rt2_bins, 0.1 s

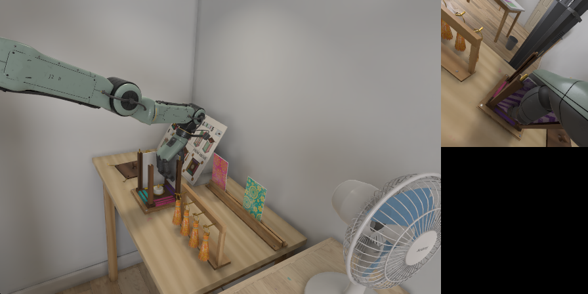R 366 532 94, 8 9 -99, -65 -75 -12, 0, tips 20 45 148, 27 64 150, 5 63 150, -16 60 145. Base. Camera 672 -430 660, -12 91 -39, 98 18 10

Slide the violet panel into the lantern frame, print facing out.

0 128 128 123 128 128 128 255 128 128 128 128 128 128 128 128 128 128 128 128 128 128 128
